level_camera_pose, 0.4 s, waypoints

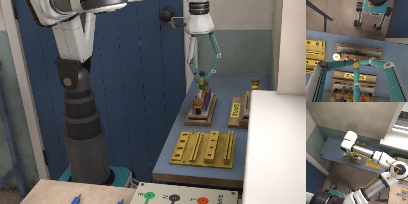R 118 450 1167, 0 100 0, 59 0 81, 15, tips 0 -14 200, 12 7 199, -12 6 200. Base. Camera 569, -3 41 91, 100 7 0
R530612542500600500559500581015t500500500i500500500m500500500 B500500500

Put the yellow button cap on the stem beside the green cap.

R529616540500600499560501580000t500505498i492496497m509495497
